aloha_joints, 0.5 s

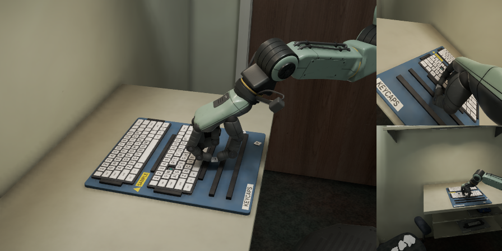R joints -68 10 92 -19 -70 33, 330 506 31, -1 0 -100, 80 60 -1, 2, tips 22 40 128, 24 70 130, 8 54 76, -13 52 68. Torso joints 728. Base. Camera -91 1157 537, 53 -70 -47, -80 -61 0
[-1.190, 0.169, 1.600, -0.327, -1.217, 0.573, 0.02, 0.022, 0.040, 0.128, 0.024, 0.070, 0.130, 0.008, 0.054, 0.076, -0.013, 0.052, 0.068, 0.728, 0.000, 0.000, 0.000]

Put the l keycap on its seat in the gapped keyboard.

[-1.237, 0.319, 1.391, -0.628, -1.552, 1.320, 0.00, 0.023, 0.046, 0.126, 0.025, 0.065, 0.128, 0.008, 0.054, 0.076, -0.013, 0.051, 0.068, 0.728, 0.000, 0.000, 0.000]
